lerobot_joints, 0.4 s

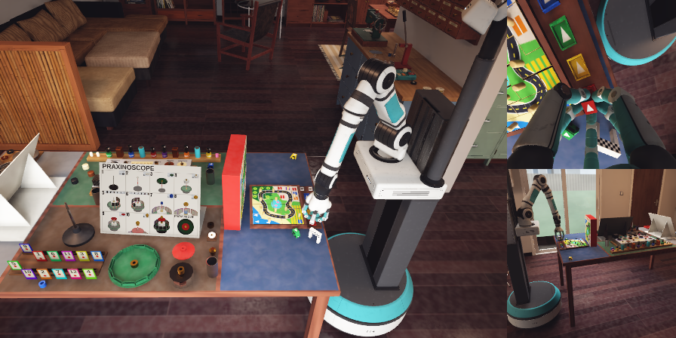R joints -33 29 134 -22 21 -49, 374 162 821, 3 -14 -99, -22 96 -15, 19, tips 0 -17 145, 13 -3 145, 8 11 145, -13 18 145, -18 -6 147. Torso joints 689. Base. Camera 680 1213 1880, -3 -80 -60, -100 2 2
{"j1.pos": -32.9, "j2.pos": 29.1, "j3.pos": 133.7, "j4.pos": -22.4, "j5.pos": 21.4, "j6.pos": -48.9, "grip.pos": 12, "thumb_x.pos": 0.0, "thumb_y.pos": -17.3, "thumb_z.pos": 145.1, "index_x.pos": 12.9, "index_y.pos": -3.4, "index_z.pos": 145.2, "middle_x.pos": 8.4, "middle_y.pos": 10.6, "middle_z.pos": 144.8, "ring_x.pos": -13.1, "ring_y.pos": 17.5, "ring_z.pos": 145.0, "little_x.pos": -18.1, "little_y.pos": -6.4, "little_z.pos": 146.6, "t1.pos": 689.3, "forward.pos": 0.0, "left.pos": 0.0, "turn_left.pos": 0.0}

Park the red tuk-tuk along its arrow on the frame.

{"j1.pos": -31.6, "j2.pos": 29.6, "j3.pos": 134.9, "j4.pos": -20.1, "j5.pos": 17.5, "j6.pos": -56.7, "grip.pos": 3, "thumb_x.pos": -1.0, "thumb_y.pos": -8.3, "thumb_z.pos": 140.1, "index_x.pos": 1.9, "index_y.pos": -8.5, "index_z.pos": 140.2, "middle_x.pos": -2.5, "middle_y.pos": 10.5, "middle_z.pos": 140.8, "ring_x.pos": -6.0, "ring_y.pos": 1.6, "ring_z.pos": 136.0, "little_x.pos": 2.9, "little_y.pos": 2.6, "little_z.pos": 132.3, "t1.pos": 689.2, "forward.pos": 0.0, "left.pos": 0.0, "turn_left.pos": 0.0}
